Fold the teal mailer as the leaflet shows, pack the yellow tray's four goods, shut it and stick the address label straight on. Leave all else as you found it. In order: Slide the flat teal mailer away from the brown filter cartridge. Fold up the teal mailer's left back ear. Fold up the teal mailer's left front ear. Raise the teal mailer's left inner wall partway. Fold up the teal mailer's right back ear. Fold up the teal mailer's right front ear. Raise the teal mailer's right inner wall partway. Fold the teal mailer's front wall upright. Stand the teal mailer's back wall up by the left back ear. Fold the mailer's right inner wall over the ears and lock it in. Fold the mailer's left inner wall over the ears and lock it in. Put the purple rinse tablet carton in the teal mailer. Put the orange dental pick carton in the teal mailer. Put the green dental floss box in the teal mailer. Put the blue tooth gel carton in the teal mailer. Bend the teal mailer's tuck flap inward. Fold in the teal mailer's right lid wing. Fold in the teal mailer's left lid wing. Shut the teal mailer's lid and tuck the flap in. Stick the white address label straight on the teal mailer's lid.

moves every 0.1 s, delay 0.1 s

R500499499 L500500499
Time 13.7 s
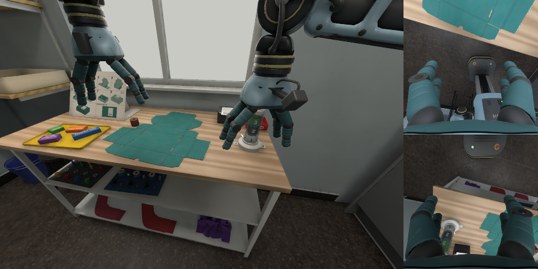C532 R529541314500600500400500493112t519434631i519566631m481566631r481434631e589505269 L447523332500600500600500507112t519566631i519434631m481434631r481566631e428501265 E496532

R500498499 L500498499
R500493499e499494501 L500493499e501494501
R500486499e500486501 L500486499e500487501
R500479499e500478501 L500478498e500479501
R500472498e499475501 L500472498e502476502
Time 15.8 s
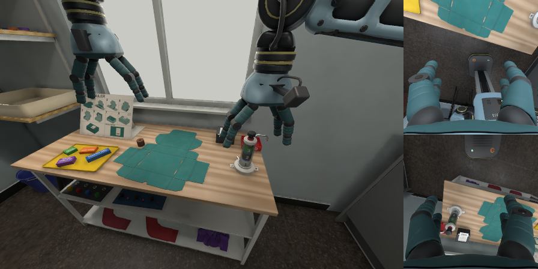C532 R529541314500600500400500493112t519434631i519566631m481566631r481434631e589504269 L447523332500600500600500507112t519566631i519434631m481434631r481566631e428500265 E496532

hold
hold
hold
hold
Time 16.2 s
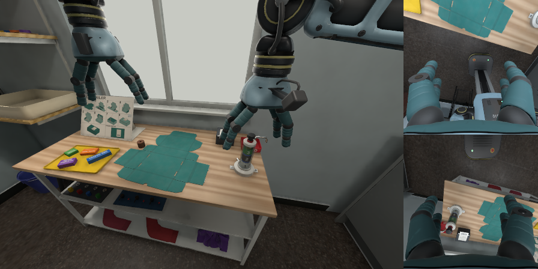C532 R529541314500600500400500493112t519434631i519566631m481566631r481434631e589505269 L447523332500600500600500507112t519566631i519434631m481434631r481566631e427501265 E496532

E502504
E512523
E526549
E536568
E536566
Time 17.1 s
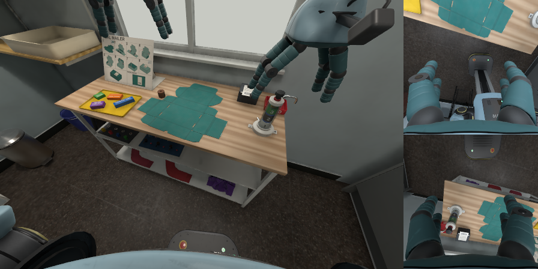C550 R543535311500600500400500509112t519434631i519566631m481566631r481434631e594498258 L464517343500600500600500491112t519566631i519434631m481434631r481566631e435494280 E505550

hold
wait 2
B500501500
B502506497
B507515493
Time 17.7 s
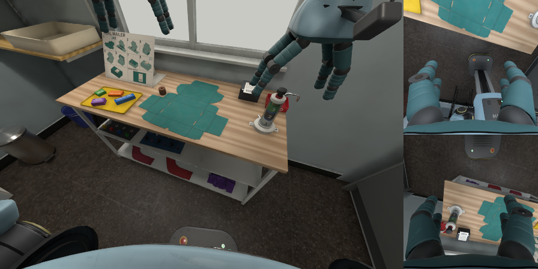C551 R543535311500600500400500510112t519434631i519566631m481566631r481434631e594498257 L465517343500600500600500491112t519566631i519434631m481434631r481566631e434494281 E506550

B511525488
B515535483
B519544479
B523550476
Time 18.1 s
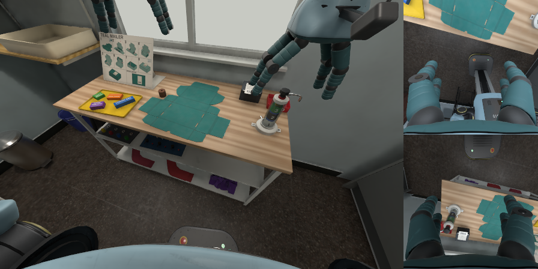C550 R543535312500600500400500510112t519434631i519566631m481566631r481434631e591498259 L464517343500600500600500491112t519566631i519434631m481434631r481566631e432494283 E506550

B525555474
B526559472
B527560470
R498499498 B527560470
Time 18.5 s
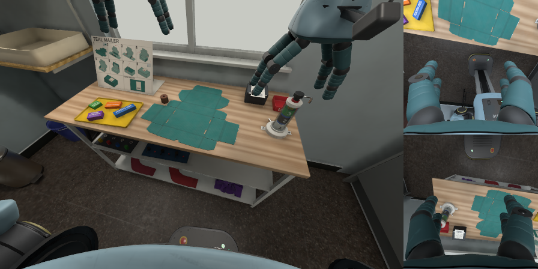C551 R543535312500600500400500510112t519434631i519566631m481566631r481434631e591498258 L465517343500600500600500491112t519566631i519434631m481434631r481566631e432494283 E506550

B526559472
B524556474
B522550476
B519543479
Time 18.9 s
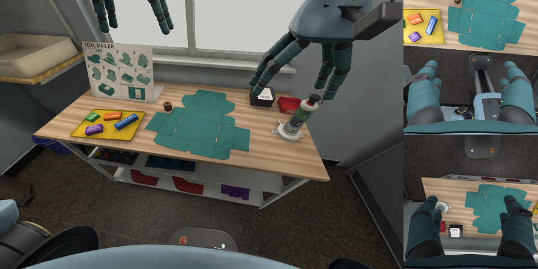C551 R543535311500600500400500510112t519434631i519566631m481566631r481434631e593498258 L465517343500600500600500491112t519566631i519434631m481434631r481566631e433494282 E506550

B516535483
B512526487
B507517492
hold
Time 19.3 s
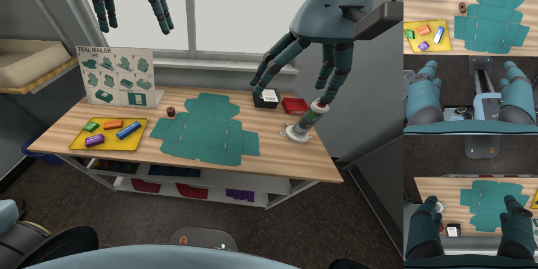C551 R543535311500600500400500510112t519434631i519566631m481566631r481434631e595498257 L465517343500600500600500491112t519566631i519434631m481434631r481566631e435494280 E506550

hold
hold
hold
hold
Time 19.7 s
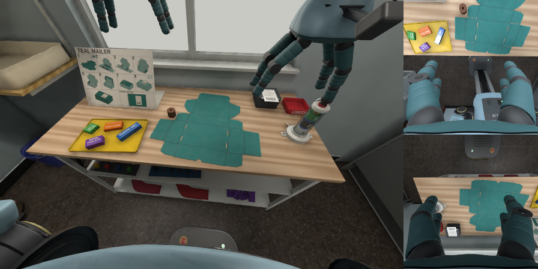C550 R543535311500600500400500510112t519434631i519566631m481566631r481434631e594498258 L465517343500600500600500490112t519566631i519434631m481434631r481566631e434494281 E506550

hold
hold
hold
hold
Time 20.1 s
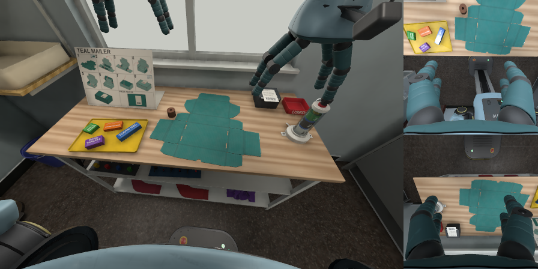C551 R543535311500600500400500510112t519434631i519566631m481566631r481434631e594498257 L465517343500600500600500491112t519566631i519434631m481434631r481566631e435494280 E506550

hold
hold
hold
hold
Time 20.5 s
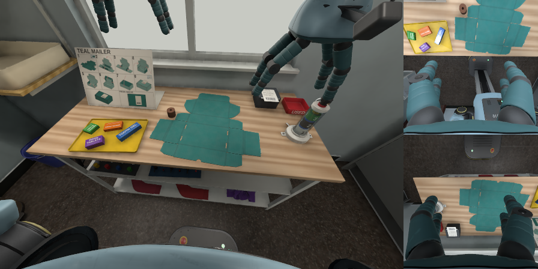C551 R543535311500600500400500510112t519434631i519566631m481566631r481434631e594498257 L465517343500600500600500491112t519566631i519434631m481434631r481566631e435494280 E506550

hold
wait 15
R500500499500479500500t500506500i500494500m500494500r500506500 L502518511503501498500t500494500i500506500m500506500r500494500e489507507
R500500499500457500500t500512500i500488500m500488500r500512500 L505536524507502496500t500488500i500512500m500512500r500488500e478515515
R500500499500441500500t500512500 L507549534509503495500t500488500i500512500m500512500r500488500e472522520
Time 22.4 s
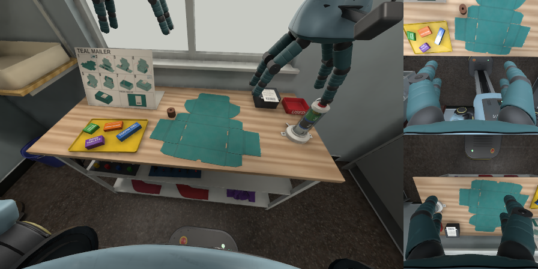C550 R543535311500600500400500497110t519437631i519563631m481563631r481437631e595499259 L465520345501600501599499490110t519563631i519437631m481437631r481564631e432496283 E506550

R499500500500437500500t500511500i500489500m500489500r500511500 L508552537511503494500t500489500i500511500m500511500r500489500e475523520
R499499499500436500500t500511500i500489500m500489500r500511500 L509552536511503494500t500489500i500511500m500511500r500489500e477525520
R500499498500436500500t500511496i500489498m500489498r500511498 L509552535511503493500t500489496i500511498m500511498r500489498
R500499498500436500500t500511490i500489493m500489493r500511493 L509552535511503493500t500489490i500511493m500511493r500489493
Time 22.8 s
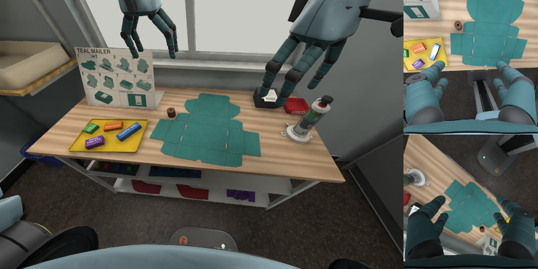C551 R543535311500600500429500430081t519452631i519550632m481550632r481450632e597503263 L468538358507599513599495486081t519548631i519450631m481450631r481550631e424504289 E506550

R500500499500436500500t500515484i500488487m500488487r500512487 L509553536511504493500t500485484i500512487m500512487r500488487
R500500499500436500500t500514484i500484483m500484483r500516483e502511511 L508554537511504494500t500485484i500516483m500516483r500484483
R500500499500436500500t500509491i500489489m500489489r500511489 L508554537511503494500t500492493i500510491m500510491r500490491
R500500498500436500500t500502499i500493497m500493497r500507497e500504504 L508554537512503494500t500498499i500508497m500508497r500492497
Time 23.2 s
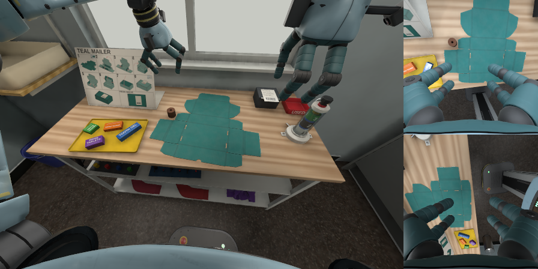C551 R543535311500600500498500400047t519470615i519533619m481533619r481467619e599508266 L472556371515596524598489481047t519530615i519467619m481467619r481533619e421512295 E506550

R500500499500435500500t500502498i500497496m500497496r500503496e500502503 L508553536512503494500t500498497i500503495m500503495r500496495
R500499499500435500500t500505498i500495498m500495498r500505498e499499500 L508553536512503494500t500495497i500506497m500506497r500494497
R500499499500435500500t500511494i500486493m500486493r500514493e499501502 L508554537511503494500t500489494i500514493m500514493r500486493
R500500499500436500500t500501499i500499499m500499499r500501499e499500500 L509554537511503494500t500499499i500502499m500502499r500499499
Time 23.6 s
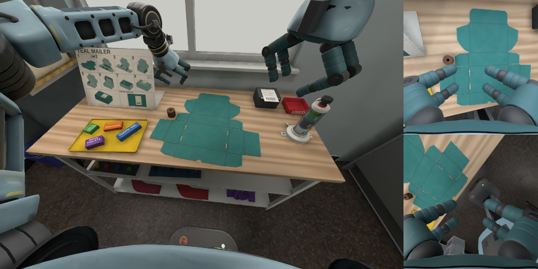C551 R543535311500600500569500428037t519474612i519527614m481527614r481473614e599508267 L475575384523591535596485476037t519526612i519473614m481473614r481527614e422522301 E506550

R500500499500440501500t500504498i500492495m500492495r500508495e499499500 L508551535511503494500t500496498i500508495m500508495r500492495
R500500498500457501500t500494502i500506500m500506500r500494500 L505536524t500506502i500494500m500494500r500506500
R500499498t500496501 L502518512505501497500t500504501
L500505503
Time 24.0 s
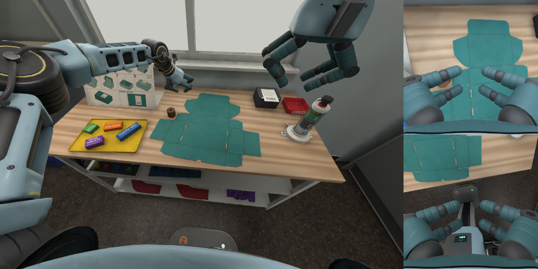C551 R543535311500600500598500483031t519476611i519523611m481523611r481477611e599508266 L478590395529586543594482471030t519524611i519478611m481478611r481522611e425531305 E506550

hold
Li500498500m500498500r500502500
Ri500501500m500501500r500499500
hold
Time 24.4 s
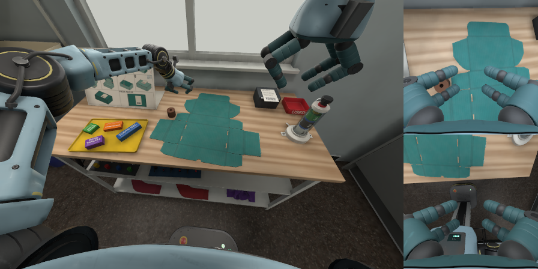C551 R543535311500600500599500486038t519473612i519527612m481527612r481473612e599508267 L478591396530585544594482471038t519527612i519473612m481473612r481527612e424532305 E506550

hold
R499499498 L500499498
hold
hold
L500499498
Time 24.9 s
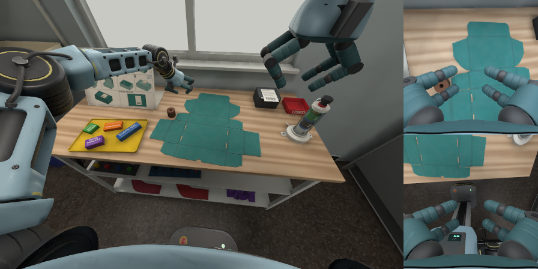C551 R543535311500600500599500485039t519473612i519528612m481528612r481472612e599508267 L478591396530585544594482471039t519527612i519472612m481472612r481528612e424531305 E506550

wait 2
R500500498
R500508507502500500500 L500502500
R500523522504500500500 L501507501
R500538535507500501500 L503511502
R499545543509500502500e502515513 L504514503
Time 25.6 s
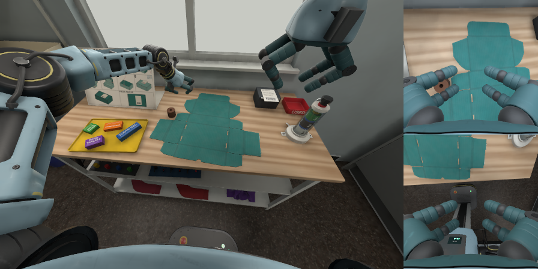C551 R543539316500600502599501485039t519473612i519528612m481528612r481472612e599510269 L478592396530585544594482471039t519527612i519472612m481472612r481528612e425533306 E506550

R499548545510500502500 L504514503
R499547545510500502500 L504514503
R499547544510499502500 L503514502
R500547544510500502500 L503514503
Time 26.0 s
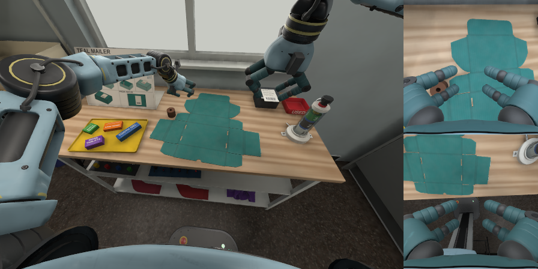C551 R542555331498599512599504486039t519473612i519528612m481528612r481472612e599516274 L479597398530585544594482471039t519527612i519472612m481472612r481528612e427536307 E506550

R500548545510500502500 L503515503
R500548545511500502500 L504514503
R499548545511500502500 L504515503
R499548545511500502500e491520517 L503514503
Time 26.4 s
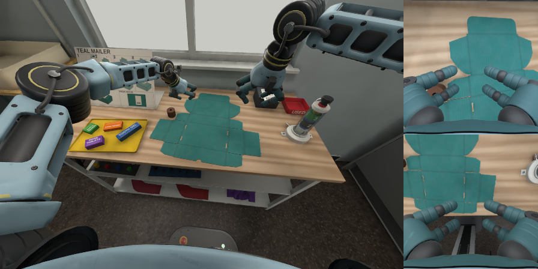C551 R542572347495597523599508487039t519473612i519528612m481528612r481472612e597523280 L480603399530585544594482471039t519527612i519472612m481472612r481528612e430540308 E506550

R499547545511500502500 L503514502
R499547545511500502500 L503514503
R500547545511500502500 L503514503
R500548545510500502500 L504514503
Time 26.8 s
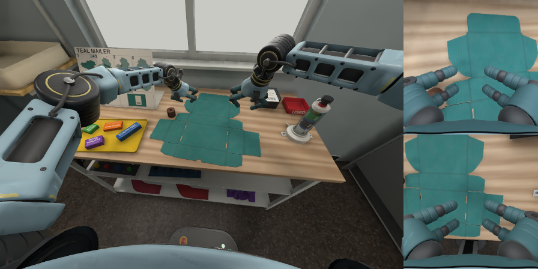C551 R542588364493594534599512488039t519473612i519528612m481528612r481472612e593531286 L482608401530585544594481471039t519527612i519472612m481472612r481528612e433544309 E506550

R499548545510500502500 L504514502
R499548545511500502500 L503514502
R499548545511500502500 L503514502
R499547545511500502500 L504514503
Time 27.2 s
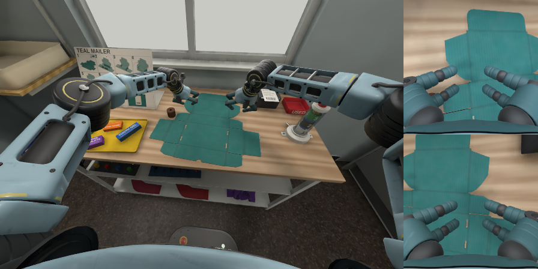C551 R541605380491590543598515489039t519473612i519528612m481528612r481472612e586542293 L483613402530585544594482471039t519527612i519472612m481472612r481528612e436548310 E506550

R500539536509500502500 L503511502
R500523521 L502507500
R500509508
R500501501
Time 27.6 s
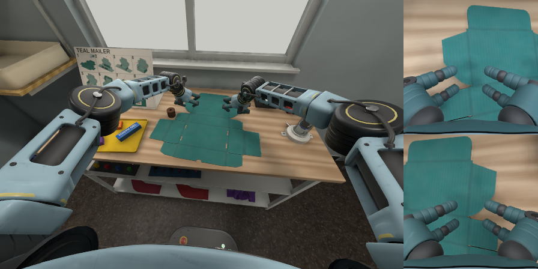C551 R541617391489586550598518491039t519473612i519528612m481528612r481472612e579551295 L484617403530585544594482471039t519527612i519472612m481472612r481528612e439551309 E506550

hold
R500499499501500500500
hold
hold
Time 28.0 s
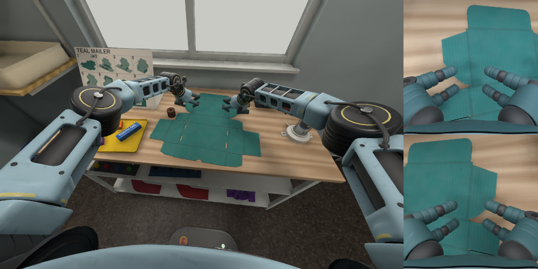C551 R541617392489585551598518491039t519473612i519528612m481528612r481472612e579551296 L484617403530585544594482471039t519527612i519472612m481472612r481528612e439551310 E506550

hold
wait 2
L499498497
hold
hold
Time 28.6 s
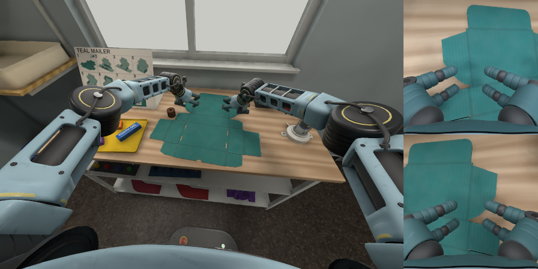C551 R541617392489585552598518491039t519473612i519528612m481528612r481472612e579551296 L484617403530585544594482471039t519527612i519472612m481472612r481528612e439551310 E506550

R500498498 L500499497
hold
hold
R500509499 L499508498
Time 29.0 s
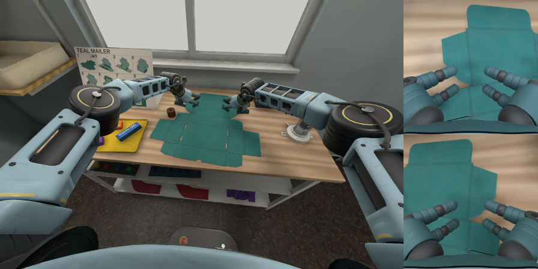C551 R541617392489585552598518491039t519473612i519528612m481528612r481472612e579551296 L484617403530585544594482471039t519527612i519472612m481472612r481528612e438551310 E506550

R499518499 L498517499
R498523499 L499523499
R497521500 L500521499
R497517499 L500517497
